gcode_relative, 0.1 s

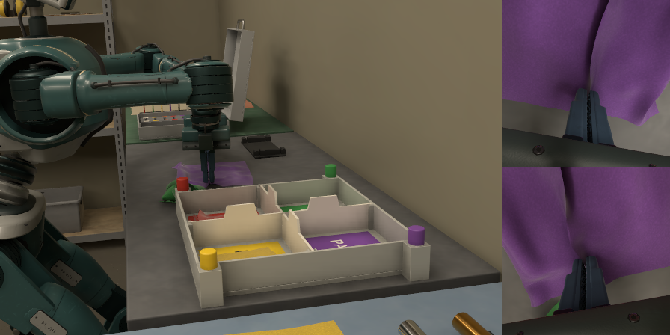R 377 8 18, 1 1 -100, 99 -16 0, 3. L 393 187 18, 0 0 -100, -100 6 1, 2. Base. Camera 232 -1376 401, 17 95 -25, 98 -19 -4

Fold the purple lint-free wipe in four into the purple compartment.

T1 G91 G1 X3.5 Y-0.9 Z10.4 A-0.3 B-0.3 C0.5 S0.0
T2 G91 G1 X2.2 Y0.6 Z10.5 A0.0 B0.0 C0.0 S0.3
